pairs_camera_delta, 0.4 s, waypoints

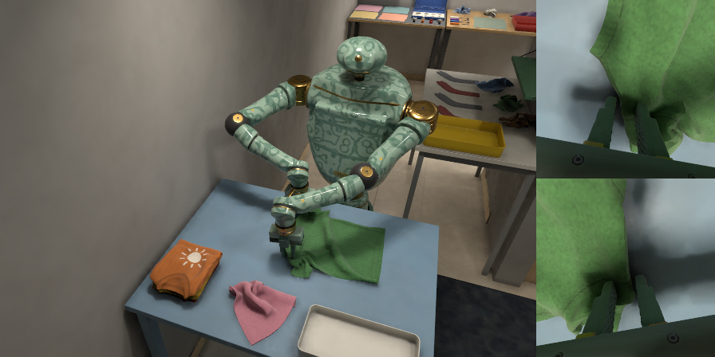R 134 134 1561, 12 77 62, -89 -19 41, 24. L 72 267 1387, 10 81 58, 96 8 -27, 24. Base. Camera 1072, -2 -80 -60

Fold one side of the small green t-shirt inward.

R: position x=-13 y=-3 z=+1 rotation rx=+1.0 ry=-2.2 rz=+2.0 | L: position x=-13 y=-6 z=+3 rotation rx=+1.0 ry=-1.6 rz=+2.2 | base forward=+0 left=+0 turn_left=+0.0
